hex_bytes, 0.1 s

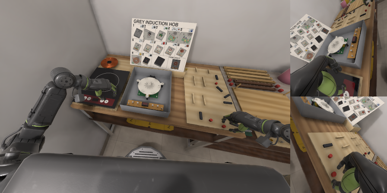R 441 513 171, 0 100 1, -33 0 94, 20, tips 15 23 124, 16 71 125, 7 44 74, -10 40 66, -21 39 59. L -204 446 315, 1 100 3, -83 3 -55, 37, tips 15 -21 124, 23 -73 125, 7 -72 125, -10 -40 66, -22 -39 60. Base. Head 3 55. Camera 554, 0 82 58, 100 0 0

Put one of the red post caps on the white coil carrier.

80980880C800800800CD97FF8108008017EA7FA8008008008008008008008008008028057FF8008008009DF800800800800800800800800800800800800800800800800800800800800
